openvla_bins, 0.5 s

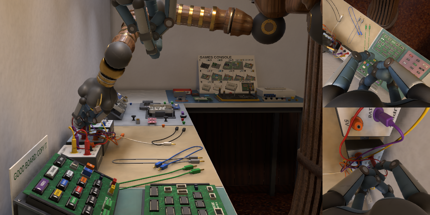R -260 53 1252, -46 74 48, -66 -65 37, 0, tips 0 20 148, 10 0 174, 0 -24 107, -10 -1 173. L -12 -130 800, 21 86 47, 97 -12 -22, 0, tips 0 -20 149, 20 0 179, 0 24 107, -20 0 179. Base. Camera 383, 0 -98 -18

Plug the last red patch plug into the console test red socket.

129 112 125 128 128 128 0 128 128 128 127 128 127 128 128 128 128 128 128 128 128 128 128 128 128 0 128 128 127 128 128 128 128 128 128 128 128 128 128 128 128
